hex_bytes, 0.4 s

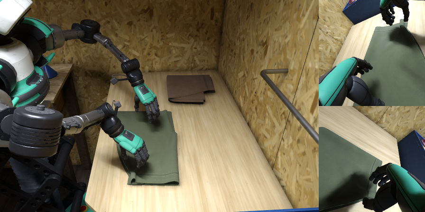R -108 697 721, -7 100 2, 98 8 -20, 45, tips 15 17 124, 21 77 126, 4 76 125, -12 76 121, -28 77 109. L -81 675 971, -4 100 6, -67 -7 74, 85, tips 15 3 125, 21 -97 126, 4 -97 126, -12 -97 122, -28 -98 106. Base. Camera 773, -1 54 84, 100 2 0

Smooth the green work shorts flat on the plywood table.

7299008447C47CC6C9AC380083E8007FC79E8008017BA8008007BF8007FF7B98008008008008008008001B2800800800800800800800800800800800800800800800800800800
